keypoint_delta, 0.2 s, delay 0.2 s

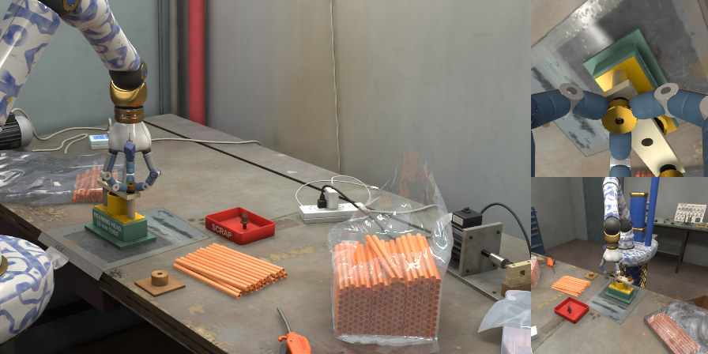R -266 598 1682, -1 100 0, -93 -1 37, 20, tips 0 -18 132, 15 8 132, -16 10 133. Base. Camera 718, 1 32 95, 100 -2 0

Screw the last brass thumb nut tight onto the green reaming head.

R501499500469500489532501509t500504498i491496494m508493494 B500500500
